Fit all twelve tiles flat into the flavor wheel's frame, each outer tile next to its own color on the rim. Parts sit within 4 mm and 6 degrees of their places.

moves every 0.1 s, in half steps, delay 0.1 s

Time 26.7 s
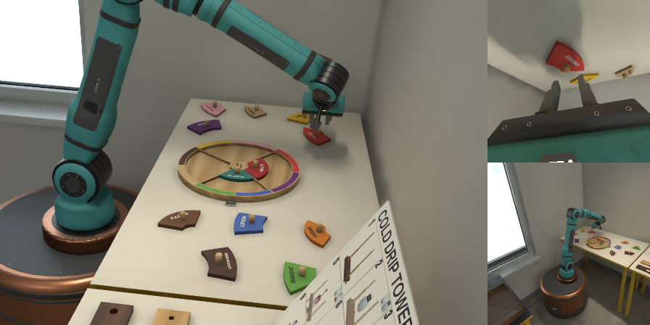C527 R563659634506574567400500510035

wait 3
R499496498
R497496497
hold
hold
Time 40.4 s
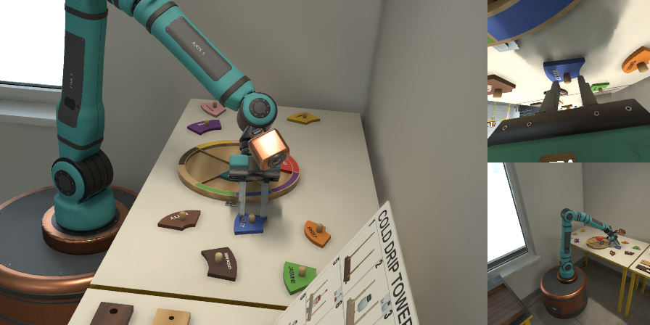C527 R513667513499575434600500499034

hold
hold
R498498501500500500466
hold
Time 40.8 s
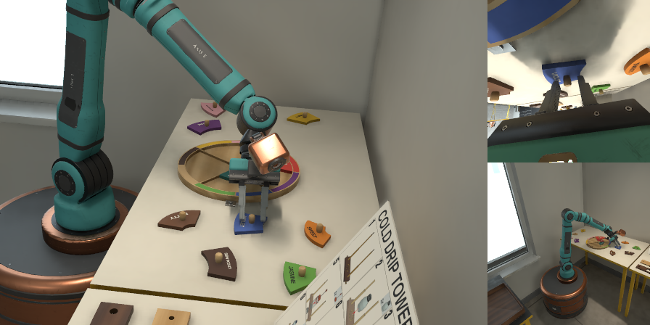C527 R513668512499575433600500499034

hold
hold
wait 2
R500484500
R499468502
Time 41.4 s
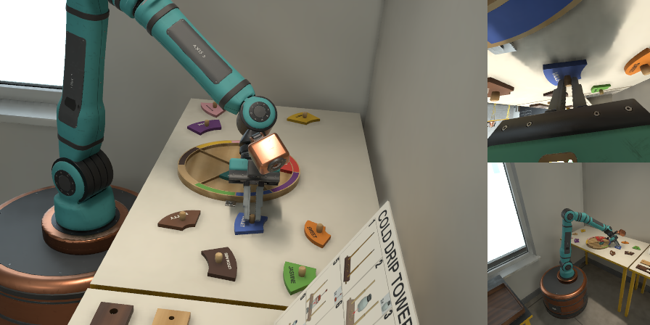C527 R513668512499575434600500499013

R498444506500494500500
R499428512500486500500
R498428520501474498500
R501436527501462498500
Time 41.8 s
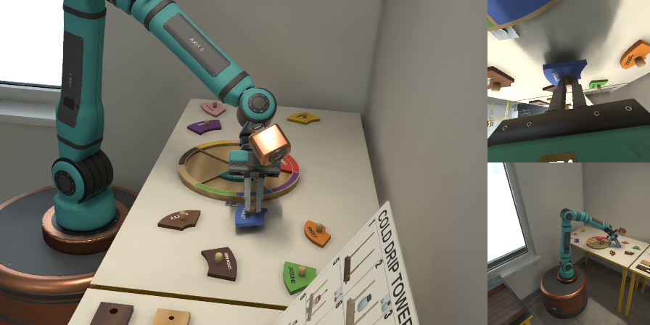C527 R513662512501575434600500502013

R499456533502454499500
R500470537502450499500
R499484539503448497500
R499492539503448497500
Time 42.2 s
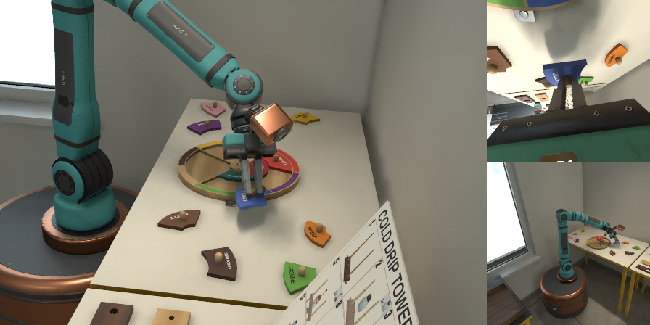C527 R513654517516575436597500524013

R499496539503446497500
R499498539502446499500
R501496540502446499500
R499496541502448499500
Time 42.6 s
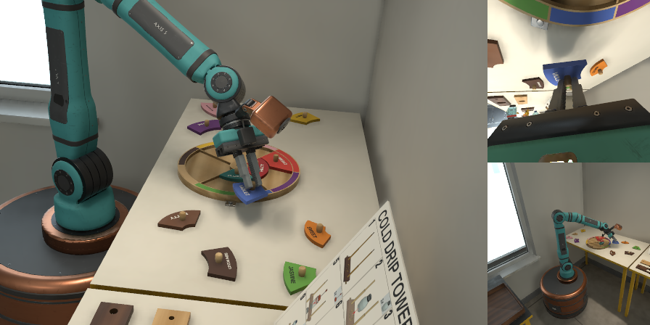C527 R513653523534576445586498551013

R499496541503448497500
R499496541502448499500
R499498539502446499500
R501496542502446499500
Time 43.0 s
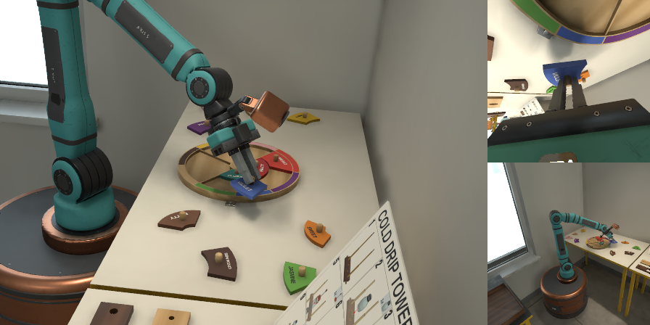C527 R513654530548577458569497573013

R501496542502446499500
R500496544502446499500
R500496544502446499500
R498496543502446501500
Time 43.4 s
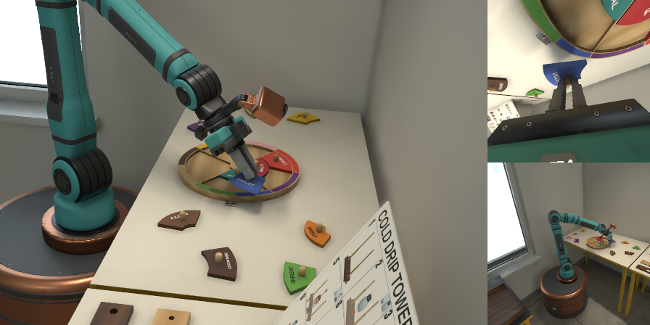C527 R513653536558577474545496589013

R498496543502446501500
R499496541502446501500
R498498543504446501500
R498498543504446501500
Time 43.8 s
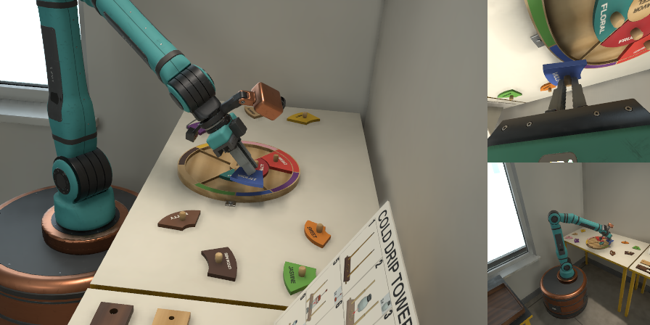C527 R513653542563578492518495598013

R497500541504446501500
R497502539504448501500
R498510537502452501500
R497516534502458501500
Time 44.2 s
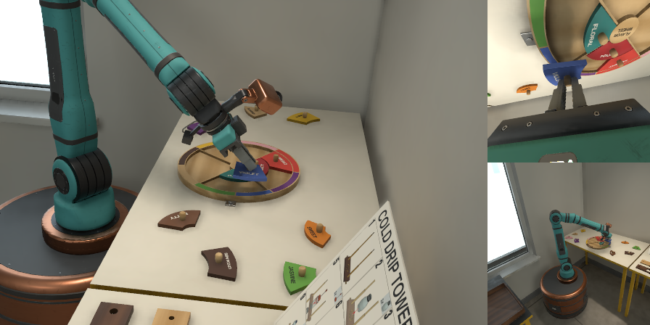C527 R513654549561578512489494599013

R496528528502468501500
R496536520501476502500
R498536514
R498532508500492500500
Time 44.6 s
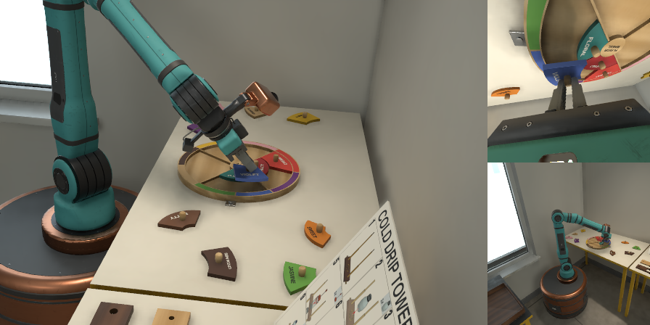C527 R513658553557578524469493595013

R499522504500496500500
R498512501
hold
hold
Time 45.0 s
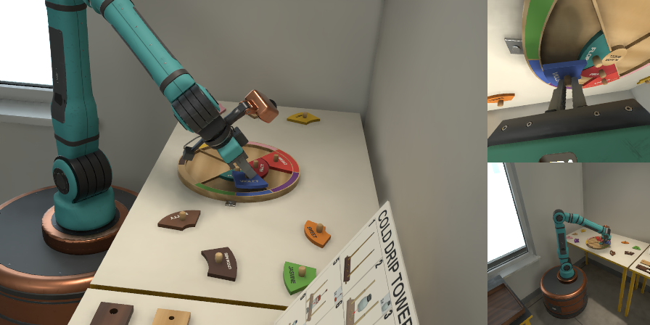C527 R513662554556578527466493594013

hold
R498500499
R498502499500502500500
R498506499
R500508500
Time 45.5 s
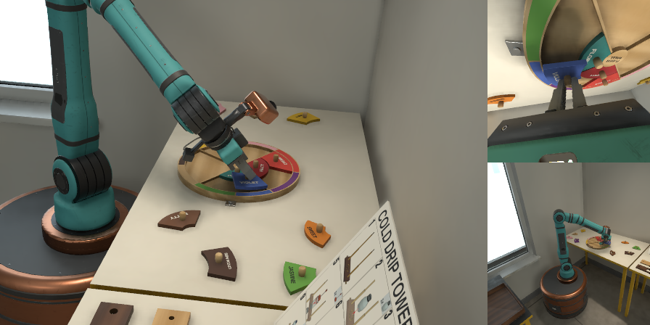C527 R513663554556578526466493594013

R502508499
R504506499
R504504499499500498500
R502506501497500497500
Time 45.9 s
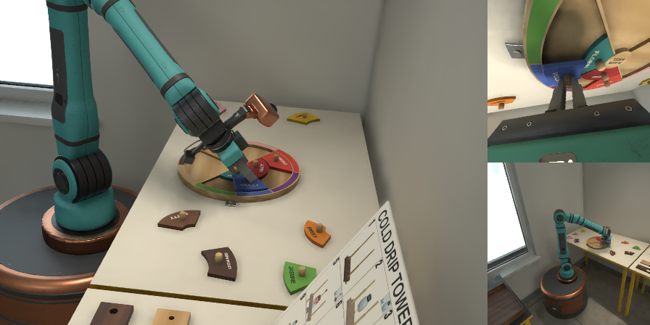C527 R513664554556578526467493594013

R498508501494500490500
R495510503491500487500
R496510501491500487500
R498506501494500490500
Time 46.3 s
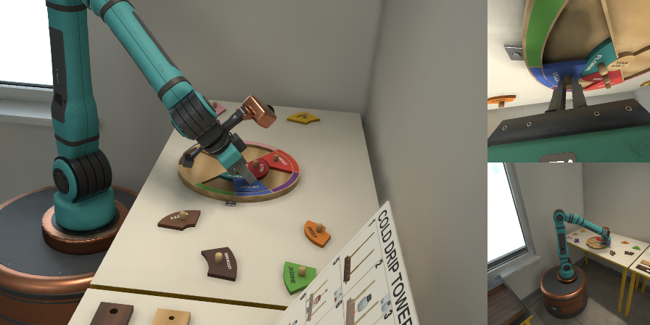C527 R513666554560576524466497594013

hold
hold
hold
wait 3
R499498502500500500521
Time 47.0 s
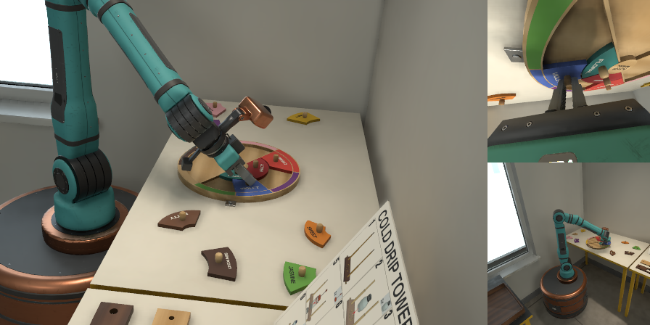C527 R513666554563575522466500594013

hold
hold
R498498501
R498490501
R498478501
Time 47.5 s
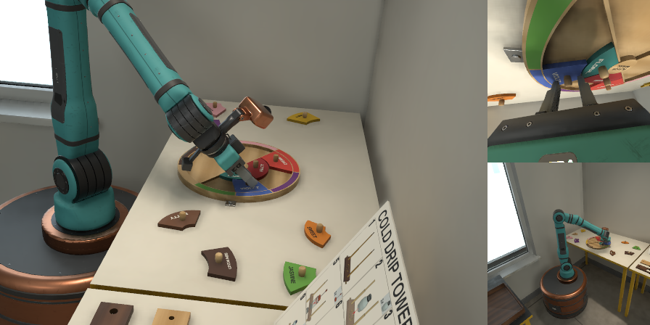C527 R513666554562575522466500594034

R504460495
R511444484
R525438463500498500500
R543440437
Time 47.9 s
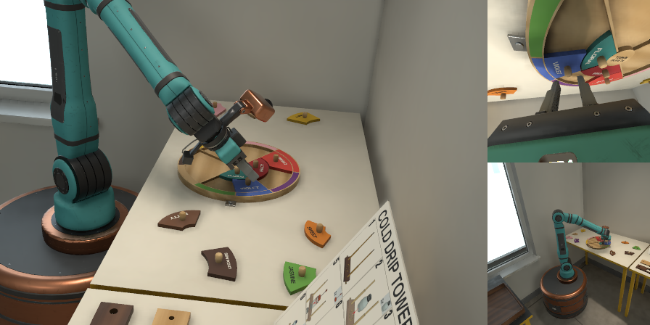C527 R514661552562575522466500594034

R557452416500496500500
R570466399500494500500
R574478392
R578488387501494498500
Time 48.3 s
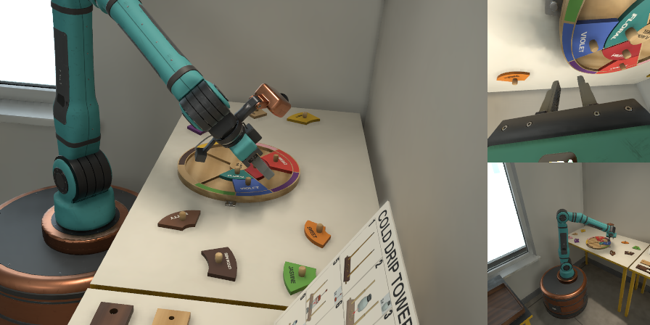C527 R525653537561575524464500593034

R575496388
R574500392499494498500
R570504399
R563508410499496498500
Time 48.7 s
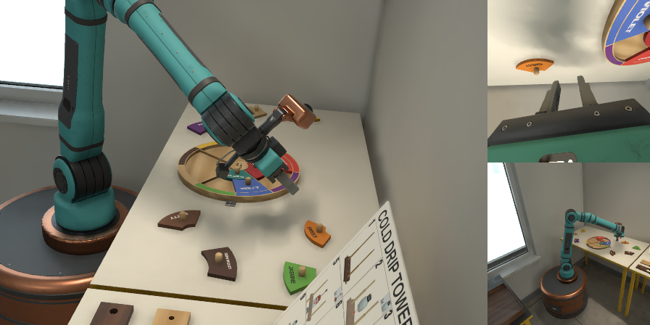C527 R535653522561575526461500592034

R553512423
R543516437500498500500
R531520455500498500500
R521520471
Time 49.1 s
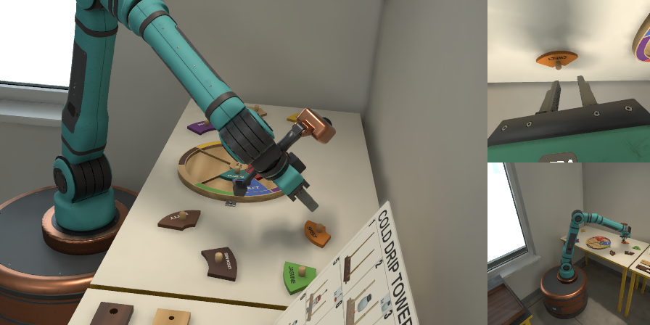C527 R543655509561574527460500592034

R513518483
R506512493
R502508499
hold
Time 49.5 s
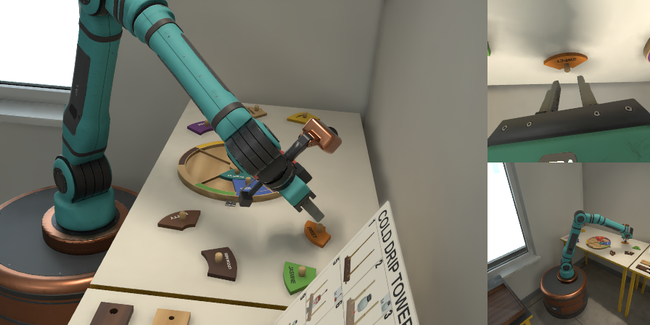C527 R546658506561574528459500591034

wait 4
R499496502
hold
hold
R507508506
R514518510
R521532514
